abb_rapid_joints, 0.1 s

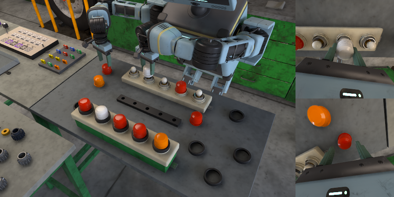R joints 124 85 -85 127 -85 96 -128, 379 -399 74, 0 0 -100, -17 -99 0, 66. L joints 135 -10 -91 94 104 -85 95, 340 -140 98, 0 0 -100, -15 -99 0, 48. Torso joints 361. Base. Camera 1087 436 816, -56 -44 -70, -58 81 -4
T_ROB_R: MoveAbsJ [123.6,85.1,-85.4,126.7,-85.1,95.7,-128.4], vmax, fine, tool0;
T_ROB_R: g_MoveTo 66.4;
T_ROB_L: MoveAbsJ [135.0,-10.0,-91.0,94.4,104.1,-85.5,95.2], vmax, fine, tool0;
T_ROB_L: g_MoveTo 48.0;
Set_torso [361.0];
Set_base [0.0,0.0,0.0];

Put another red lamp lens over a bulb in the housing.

T_ROB_L: MoveAbsJ [134.6,-9.7,-91.3,94.8,103.7,-85.1,95.3], vmax, fine, tool0;
T_ROB_L: g_MoveTo 44.1;
Set_base [-0.1,0.0,0.0];
